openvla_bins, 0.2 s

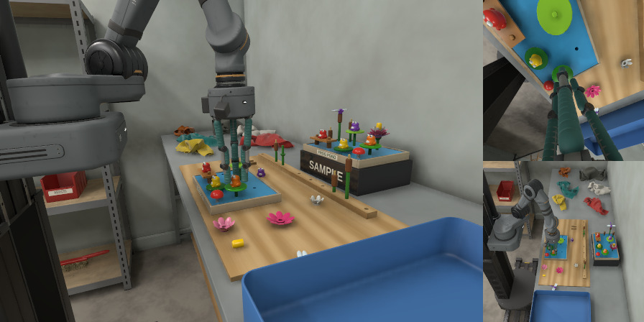R -13 32 630, 5 96 28, 85 -19 50, 29. Base. Camera 279, -5 -96 -26

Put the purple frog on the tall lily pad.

128 128 128 128 128 128 58 128 128 128
